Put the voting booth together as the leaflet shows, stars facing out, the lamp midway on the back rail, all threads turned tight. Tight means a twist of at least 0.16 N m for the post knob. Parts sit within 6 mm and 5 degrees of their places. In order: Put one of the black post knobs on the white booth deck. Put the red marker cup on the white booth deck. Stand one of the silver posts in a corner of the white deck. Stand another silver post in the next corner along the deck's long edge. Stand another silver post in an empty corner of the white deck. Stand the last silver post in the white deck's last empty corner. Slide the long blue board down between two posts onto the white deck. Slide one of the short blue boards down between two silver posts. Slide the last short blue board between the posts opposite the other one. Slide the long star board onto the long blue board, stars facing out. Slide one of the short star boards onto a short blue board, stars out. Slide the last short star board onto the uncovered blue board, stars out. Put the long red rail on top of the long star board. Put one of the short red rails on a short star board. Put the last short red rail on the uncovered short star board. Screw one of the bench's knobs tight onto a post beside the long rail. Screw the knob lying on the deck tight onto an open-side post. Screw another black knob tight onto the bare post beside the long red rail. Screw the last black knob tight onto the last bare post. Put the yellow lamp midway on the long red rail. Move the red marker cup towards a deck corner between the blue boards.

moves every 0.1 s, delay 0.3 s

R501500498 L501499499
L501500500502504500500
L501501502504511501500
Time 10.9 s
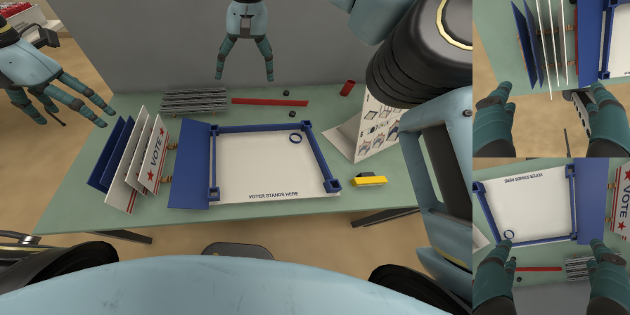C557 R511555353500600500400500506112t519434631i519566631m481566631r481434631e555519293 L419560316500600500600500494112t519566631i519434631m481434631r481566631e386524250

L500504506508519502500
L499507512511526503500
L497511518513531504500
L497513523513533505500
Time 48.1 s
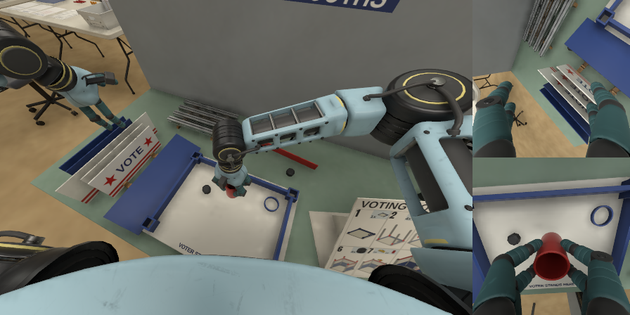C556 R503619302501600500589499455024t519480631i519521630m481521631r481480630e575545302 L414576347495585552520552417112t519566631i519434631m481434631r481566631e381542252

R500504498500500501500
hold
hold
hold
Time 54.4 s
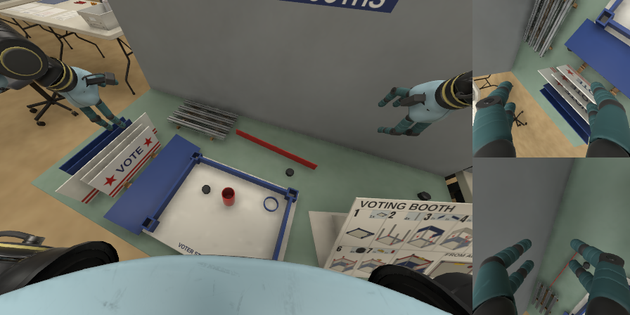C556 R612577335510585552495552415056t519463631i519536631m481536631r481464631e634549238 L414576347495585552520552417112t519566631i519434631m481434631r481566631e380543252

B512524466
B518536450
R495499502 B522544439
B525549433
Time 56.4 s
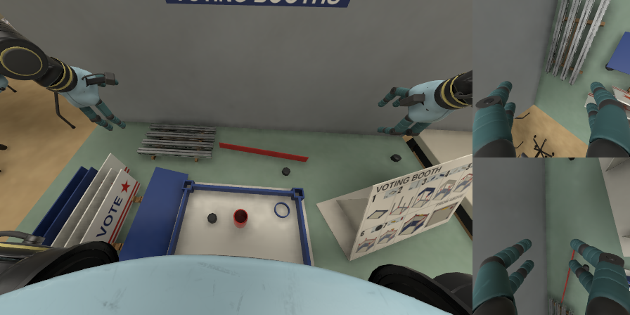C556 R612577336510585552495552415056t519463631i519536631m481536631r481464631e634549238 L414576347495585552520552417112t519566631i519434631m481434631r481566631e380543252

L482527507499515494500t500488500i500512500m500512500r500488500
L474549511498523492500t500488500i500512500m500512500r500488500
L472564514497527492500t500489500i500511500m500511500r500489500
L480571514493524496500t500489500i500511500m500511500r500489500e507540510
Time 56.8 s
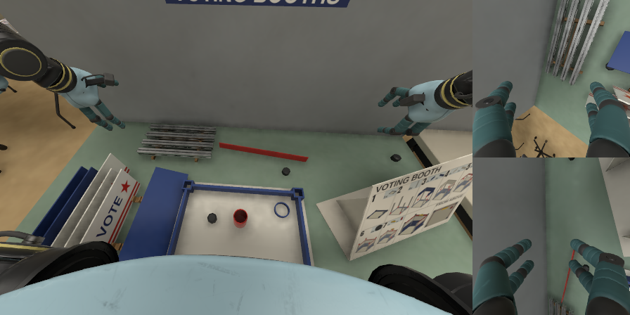C556 R612577336510585552495552415056t519463631i519536631m481536631r481464631e634549238 L412578348497585552518551416112t519564631i519436631m481436631r481564631e380544252

L491570513490519500500t500489500i500511500m500511500r500489500e512535523
L507567511484512505500t500489500i500511500m500511500r500489500
L523566509477504510500t500489500i500511500m500511500r500489500
L535563507472498514500t500489500i500511500m500511500r500489500
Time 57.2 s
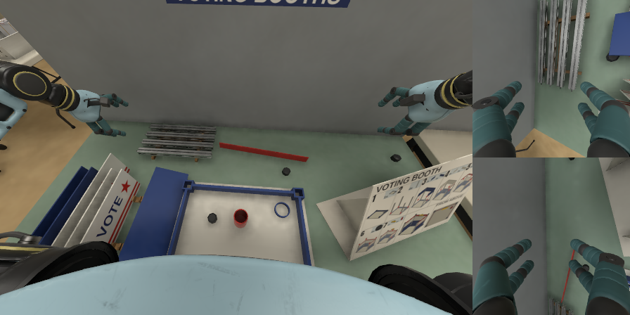C556 R612576336510585552495552415056t519463631i519536631m481536631r481464631e634549238 L405597352518587545498546411083t519549631i519450631m481450631r481550631e381563253

L540557504471494516500t500489500i500511500m500511500r500489500
L536549502475494514500t500488500i500512500m500512500r500488500
L526541500482495511500t500495500i500511500m500511500r500489500
L515532499489497506500t500495500i500505500m500505500r500495500
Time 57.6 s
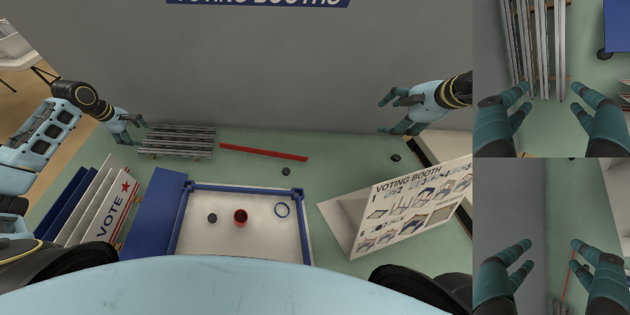C556 R612577336511585552495552415056t519463631i519536631m481536631r481464631e634549238 L411619355512597521490522403057t519535631i519462631m481462631r481538632e389577266

L507519499i500502499m500502499r500498499
L503509499t500493498i500507498m500507498r500493498
L501502499500500501500t500499500i500503500m500503500r500497500
L500500499
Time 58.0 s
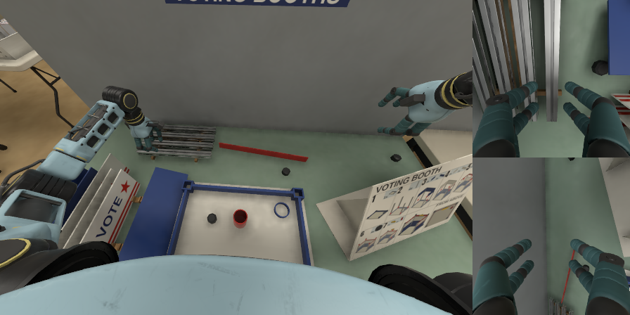C557 R612577335510585552495552415056t519463631i519536631m481536631r481464631e634549238 L419633354501600501493501400038t519527632i519472632m481472632r481528632e400584279

hold
Li500499500m500499500r500501500
hold
hold
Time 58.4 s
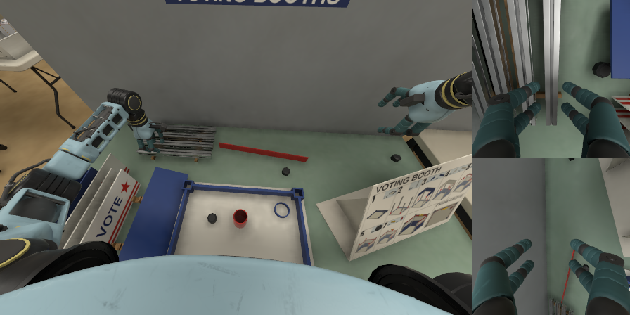C556 R612577335510585552495552415056t519463631i519536631m481536631r481464631e634549238 L419634355500600500493500400033t519525631i519475631m481475631r481525631e401584280

L499500500
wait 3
L499510497e498500498
L499521495
L499528495500499500500
L499529497
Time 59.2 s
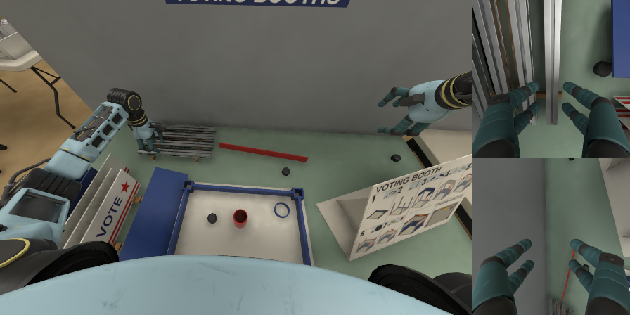C556 R612577335510585552495552415056t519463631i519536631m481536631r481464631e634549238 L419634355500600500493500400034t519525631i519475631m481475631r481525631e401584280

L500524499
L500519499501500500500
L500511499
hold
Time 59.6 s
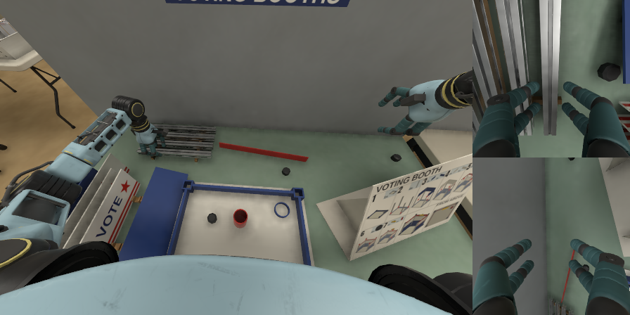C556 R612576335510585552495552415056t519463631i519536631m481536631r481464631e634549238 L419641354500600500494500400034t519525631i519475631m481475631r481525631e401586279

hold
hold
hold
Lt500494499i500504500m500505500r500495500
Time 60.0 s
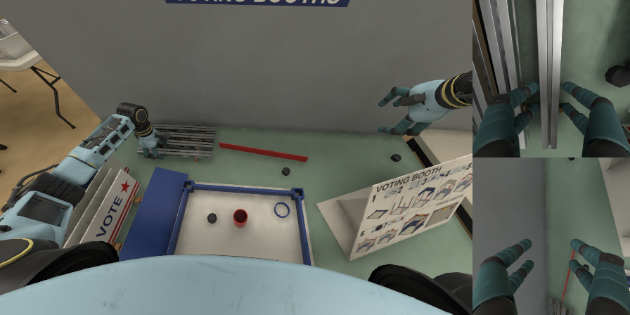C556 R612576335510585552495552415056t519463631i519536631m481536631r481464631e634549238 L419646354500600500494500400034t519525631i519475631m481475631r481525631e402587279

hold
Lt500494500i500504500r500495500
Lt500496500i500504500m500505500r500495500
Lt500496500i500504500m500505500r500495500
Lt500501500i500499500m500500499r500495500
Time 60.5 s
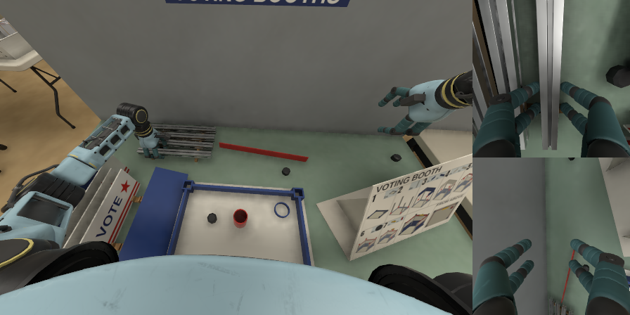C556 R612576335510585552495552415056t519463631i519536631m481536631r481464631e634549238 L419647354500600501494501400026t519520631i519478631m481478631r481522631e402587279

Lt500494498i500509497m500509497r500492497
Lt500483493i500525489m500526489r500476489
Lt500474487i500539478m500539478r500463478
Lt500473485i500541475m500541474r500461474
Li500540475
Lt500474486
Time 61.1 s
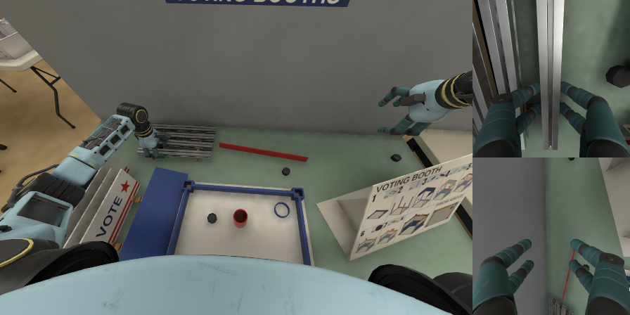C557 R612576335510585552495552415056t519463631i519536631m481536631r481464631e634549238 L419647354500600500494500400020t519517630i519481631m481481631r481517631e402587279

L500490499r500462475
L500475499
L501462499500504498500
L503456499499511493500
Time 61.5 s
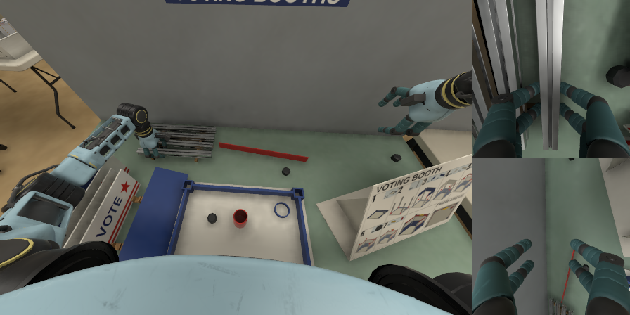C556 R612576335510585552495552415056t519463631i519536631m481536631r481464631e634549238 L419647354500600501494501400019t519516630i519481630m481481631r481517630e402587279

L509458498500519488500
L517462496500526483500
L527467493502531480500
L534470491504534479500
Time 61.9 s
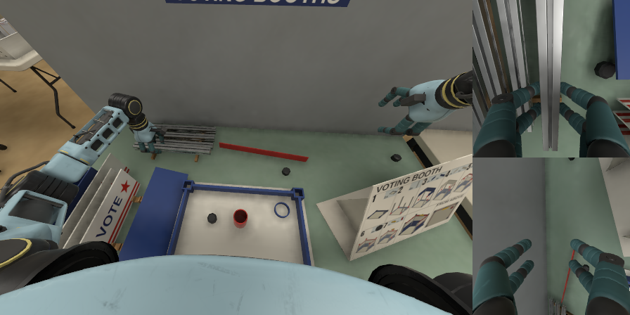C557 R612576335510585552495552415056t519463631i519536631m481536631r481464631e634549238 L420636354503600500488501401019t519516630i519481630m481481631r481517630e400585279

L540473489506535479500
L544474488507535478500
L548474487509534478500
L551474486511534478500
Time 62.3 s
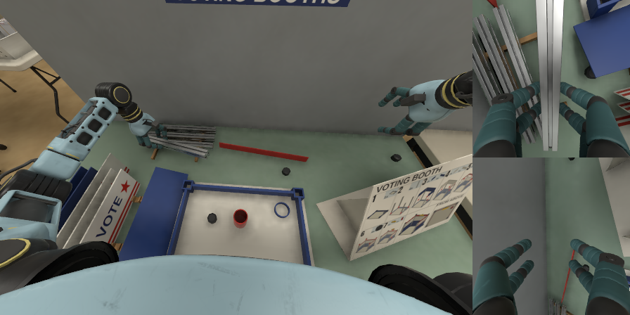C557 R612576335510585552495552415056t519463631i519536631m481536631r481464631e634549238 L427627352520598499461507408019t519516630i519481630m481481631r481517630e399582278

L554474484513533478500
L556474483514533478500
L558474482516532478500
L560474481517531478500
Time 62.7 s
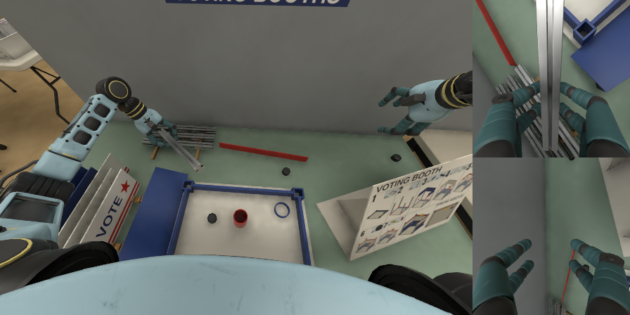C557 R612576335510585552495552415056t519463631i519536631m481536631r481464631e634549238 L444617348543590496431530434019t519516630i519481630m481481631r481517630e399584278

L563473480519530478500
L565473479520529478500
L566472477522528479500
L567471477523527479500
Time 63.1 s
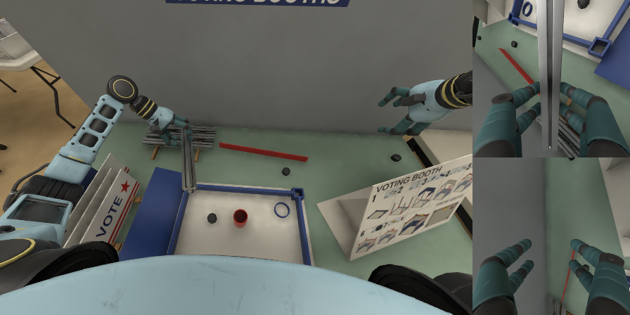C557 R612576335510585552495552415056t519463631i519536631m481536631r481464631e634549238 L463609343560579493423556468019t519516630i519481630m481481631r481517630e402587278

L568470475525525479500
L570470474526524479500
L571470472528523479500
L572469471529521479500
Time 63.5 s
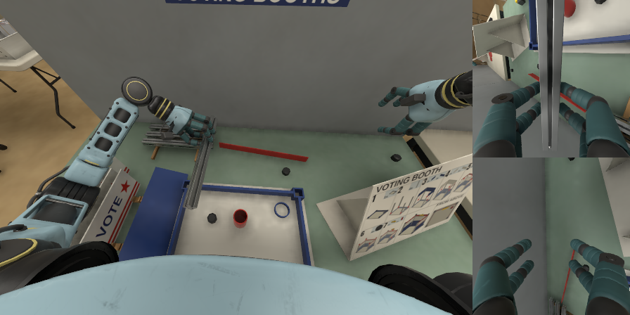C556 R612576335510585552495552415056t519463631i519536631m481536631r481464631e634549238 L482601337572568491431573502019t519516630i519481630m481481631r481517630e408593280

L572468470530520479500
L572467469531518480500
L573467468532517480500
L573467466533515481500
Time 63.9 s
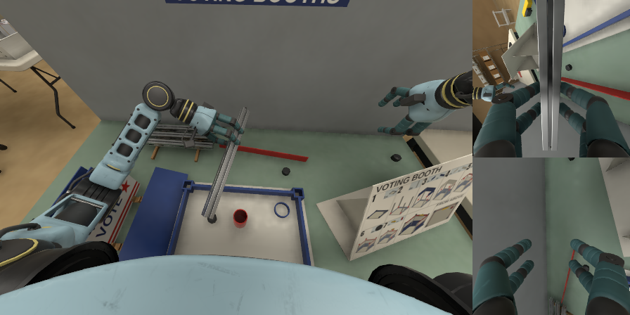C556 R612577335510585552495552415056t519463631i519536631m481536631r481464631e634549238 L504592329583555489453579540019t519516630i519481630m481481631r481517630e417598282

L572468464534513481500
L571468463536512482500
L569469462536510483500t500475488
L567470462537508484500
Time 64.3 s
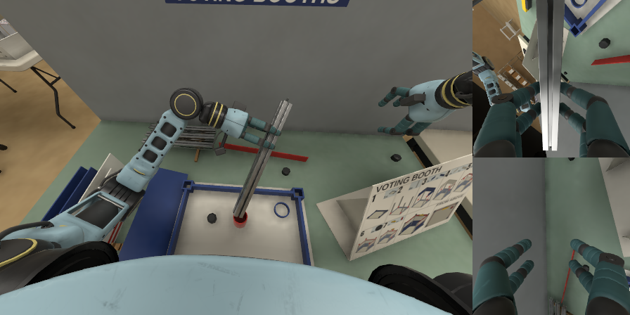C556 R612577335510585552495552415056t519463631i519536631m481536631r481464631e634549238 L531581319591539489483563576019t519516630i519481630m481481631r481517630e429602284

L563476461538507485500
L557483462539506485500
L546498466536505488500
L533517473530504491500
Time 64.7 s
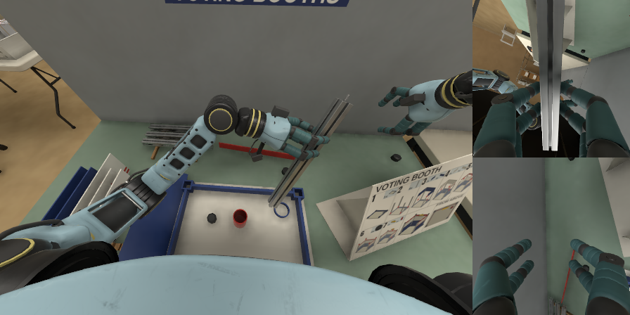C556 R612577335510585552495552415056t519463631i519536631m481536631r481464631e633549238 L553571308596526491501529596019t519516630i519481630m481481631r481517630e443603287

L520531481521502495500
L511537487513501498500
L505531492
L502519495
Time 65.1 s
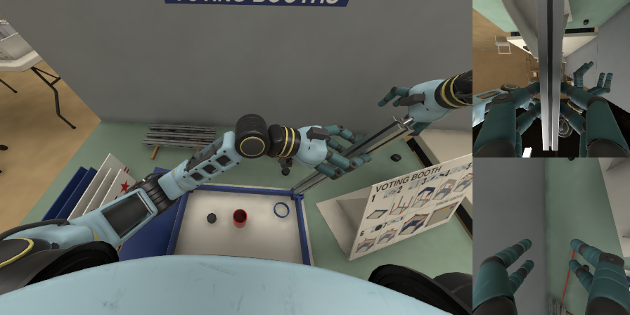C556 R611577335510585552495552415056t519463631i519536631m481536631r481464631e633549238 L567570299598518494507494600019t519516630i519481630m481481631r481517630e451603287

hold
hold
hold
hold
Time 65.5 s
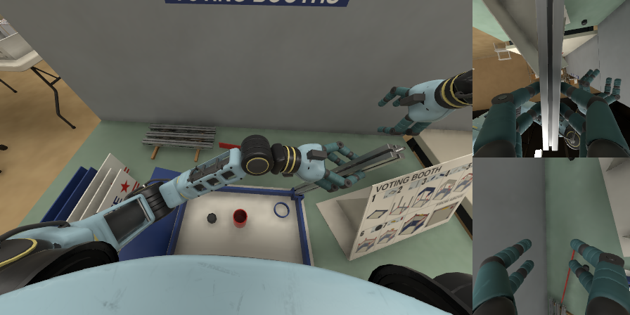C556 R611577336510585552495552415056t519463631i519536631m481536631r481464631e633549238 L570581296598517495508483598019t519516630i519481630m481481631r481517630e450606283

L501501498502501502500
L503504496503502503500e505499500
L504507495e505499499
L503508495503501502500
L503506494
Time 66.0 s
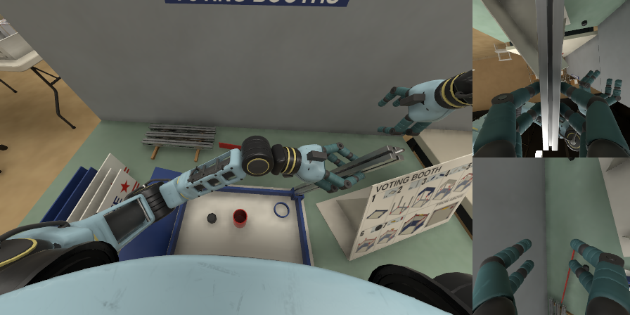C556 R611577336510585552495552415056t519463631i519536631m481536631r481464631e633549238 L571582296598518495509482598019t519516630i519481630m481481631r481517630e450606283

L503503493
L504501493
L504500493
L502499495499500500500
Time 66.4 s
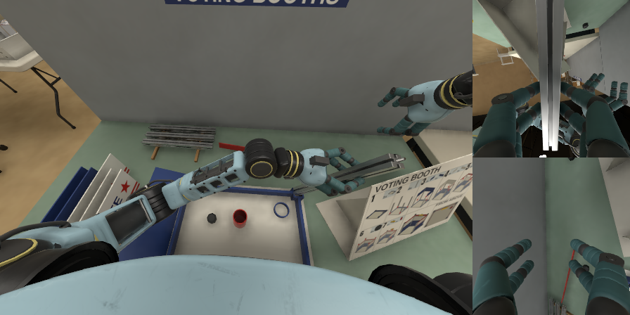C556 R611577335510585552495552415056t519463631i519536631m481536631r481464631e633549238 L572585294598520494510480597019t519516630i519481630m481481631r481517630e451606283

L499499499499500499500
L496501502498500498500
L493502505496500497500
L490502509494500496500
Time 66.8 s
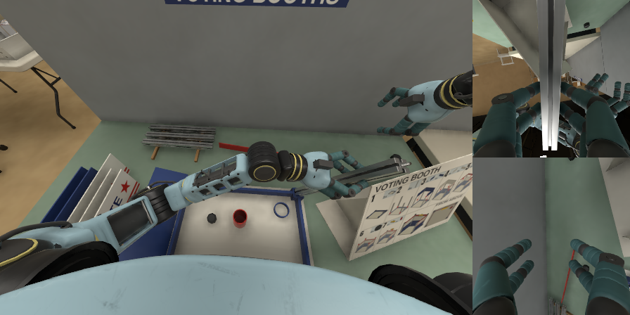C556 R611577335510585552495552415056t519463631i519536631m481536631r481464631e633549238 L574585293598521494510480597019t519517630i519481630m481481631r481516630e452607282

L487500513493500495500
L485500516492500493500
L484499517492500493500
L483501517491499493500
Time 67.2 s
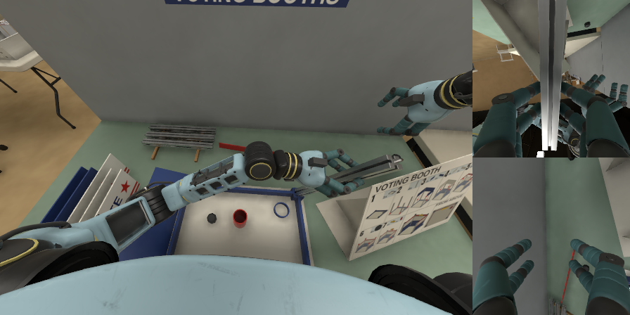C556 R611577335510585552495552415056t519463631i519536631m481536631r481464631e633549238 L572585295598517493510483598019t518517630i519482630m481481631r481516630e450607282

L483502517491499493500
L483503517491500493500
L484503517492500493500
L488504512
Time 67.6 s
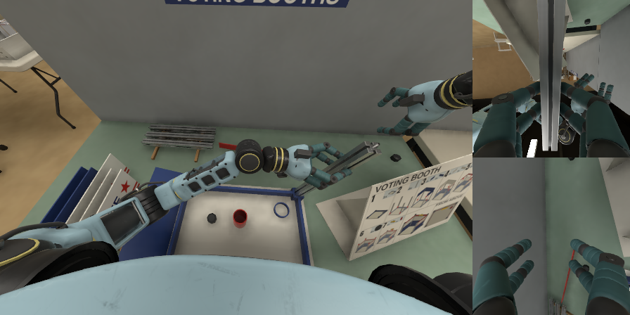C556 R611577335510585552495552415056t519463631i519536631m481536631r481464631e633549238 L567585300599509492509491599019t519517630i519481630m481481631r481517630e445608281

L493505506
L497508502
L498510500
L498511499
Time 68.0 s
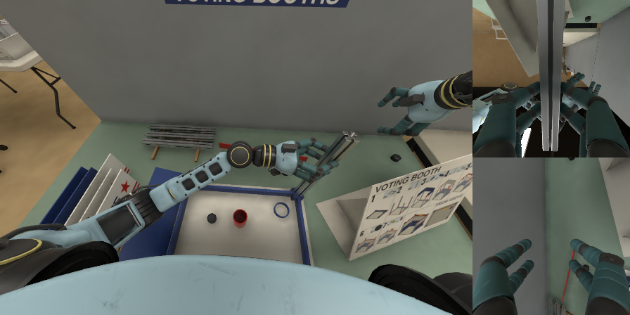C556 R611577335510585552495552415056t519463631i519536631m481536631r481464631e633549238 L563586305600502492508498600019t519517630i519481630m481481631r481517630e442609279

L498510499
L499508499
L499506499
hold
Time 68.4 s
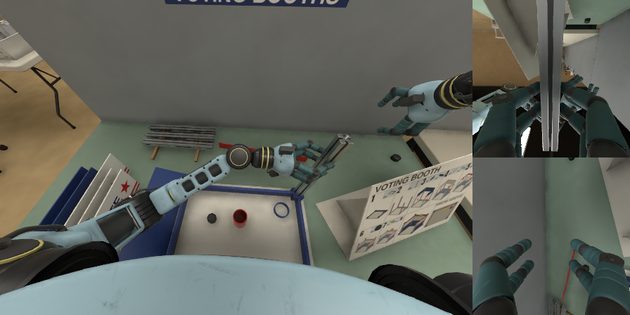C556 R611577335510585552495552415056t519463631i519536631m481536631r481464631e633549238 L562589306600501492508499600019t519517630i519481630m481481631r481517630e441610277

hold
hold
L498501499500500500500t500481492i500532483m500533482r500469483
Lt500493498i500512496m500512496r500489496
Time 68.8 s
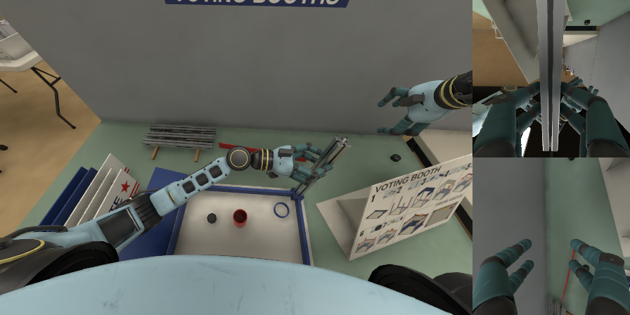C556 R611577336510585552495552415056t519463631i519536631m481536631r481464631e633549238 L563592306600501492508499600019t519517630i519481630m481481631r481517630e441611276

Lt500501500i500499500m500499500r500501500
Lt500503500i500497500m500497500r500503500
Lt500505500i500495500m500495500r500505500
Lt500507500i500494500m500494500r500507500
L499499499
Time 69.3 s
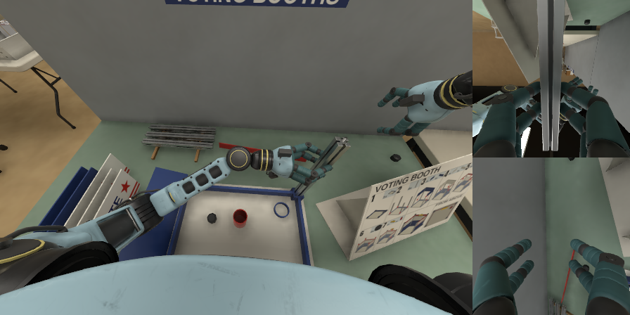C556 R612577336510585552495552415056t519463631i519536631m481536631r481464631e634549238 L562592306600500492508499600023t518518631i519480631m481480631r481519631e441611276

Li500498500m500497500
L497499499m500499500
L486499500
L474499502499500501500
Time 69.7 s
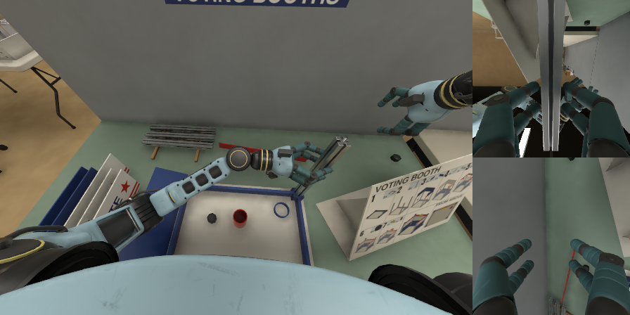C556 R612577336510585552495552415056t519463631i519536631m481536631r481464631e633549238 L562592306600501492508499600034t518525631i519475631m481475631r481524631e441611276

L465499503494500503500
L462500505487500507500
L462503509479499511500
L461506514472497515500
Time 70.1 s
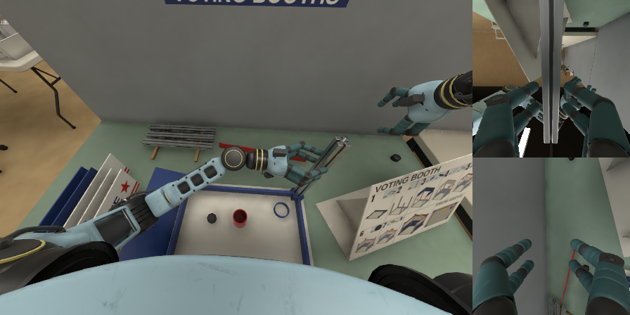C556 R611577336510585552495552415056t519463631i519536631m481536631r481464631e633549238 L558592306600501492508500600036t518526631i519474631m481474631r481526631e438611275

L460508518467495517500
L458510520465494519500
L457510522465492519500
L456512524466491519500
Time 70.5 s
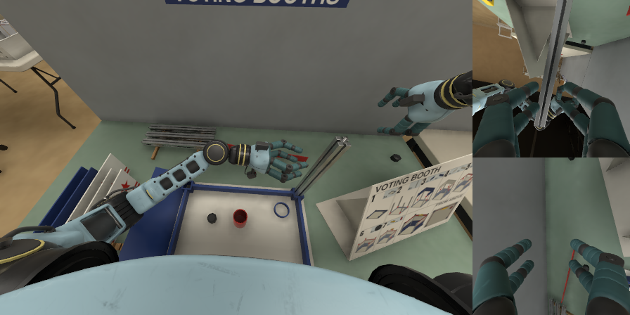C556 R612577336510585552495552415056t519463631i519536631m481536631r481464631e634549238 L546594309599512492505524597036t518526631i519474631m481474631r481526631e428608276

L455512525467489519500
L453513526467488519500
L452512527467486520500
L451512527468484520500
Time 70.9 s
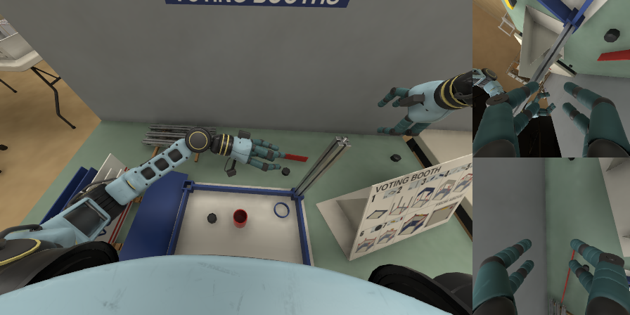C556 R612577336510585552495552415056t519463631i519536631m481536631r481464631e634549238 L532598316595529493488558581036t518526631i519474631m481474631r481526631e419602279

L449513527469483520500
L448513528470481520500
L447512528471480519500
L446512529472478520500
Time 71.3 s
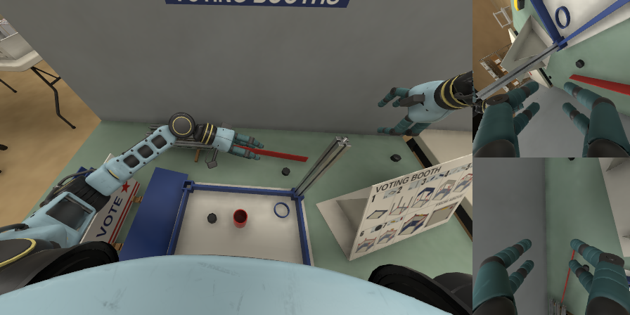C556 R612577335510585552495552415056t519463631i519536631m481536631r481464631e634549238 L517602325588546494463577552036t518526631i519474631m481474631r481526631e411595281

L444512529473477520500
L443513529474476520500
L442513528476474520500
L440513528477473520500
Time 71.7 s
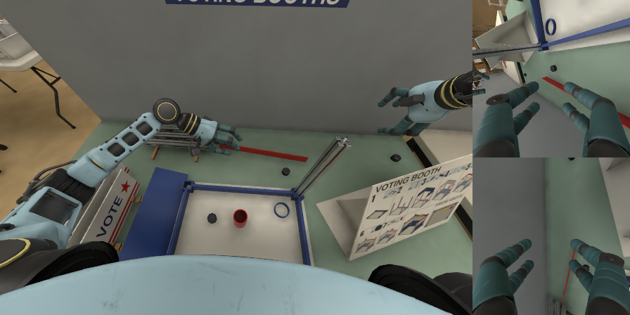C556 R612577335510585552495552415056t519463631i519536631m481536631r481464631e634549238 L502607333580560495442579520036t518526631i519474631m481474631r481526631e406588282

L439512528478472520500e493480507
L438513528480471520500
L437513528481470521500
L436513528483469521500
